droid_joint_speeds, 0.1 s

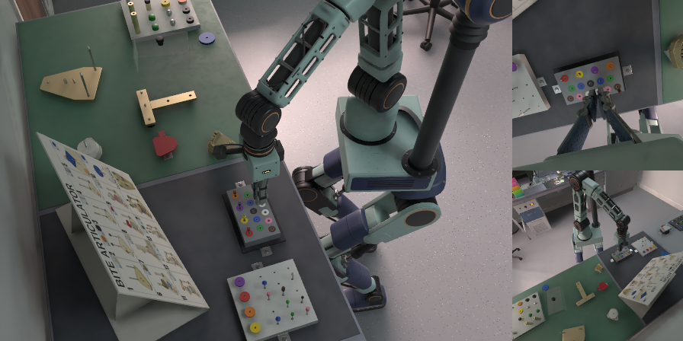R joints -41 7 1 117 0 56 24, 321 255 69, 0 0 -100, 30 -95 0, 6. Torso joints 238. Base. Camera 325 976 1138, 0 -60 -80, -100 1 -1

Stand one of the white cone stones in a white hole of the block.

[0.00, 0.04, 0.00, 0.06, 0.00, -0.10, 0.00, 0.97, 0.000, 0.000, 0.000, 0.00]
